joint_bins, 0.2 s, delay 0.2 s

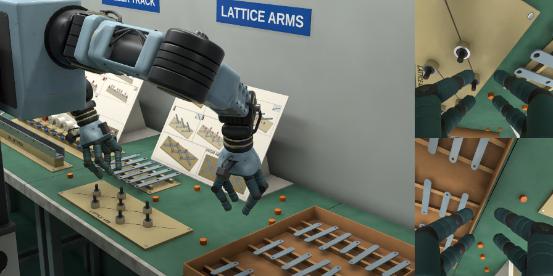R joints 67 99 -97 130 71 -57 -77, 326 -366 131, 13 6 -99, -38 93 1, 24, tips 18 -20 131, 19 20 131, -19 20 131, -19 -20 131. L joints 59 59 -107 134 -143 50 112, 293 95 75, 16 -37 -91, 92 40 0, 22, tips 19 19 131, 19 -19 131, -19 -19 131, -19 19 131. Torso joints 792. Base. Camera -491 -1167 662, 63 70 -32, 74 -67 1

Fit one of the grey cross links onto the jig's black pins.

128 128 128 128 128 128 128 56 128 128 128 128 128 128 128 128 128 128 128 128 127 120 136 120 134 143 149 49 128 128 128 128 128 128 128 128 128 128 128 128 128 128 128 128
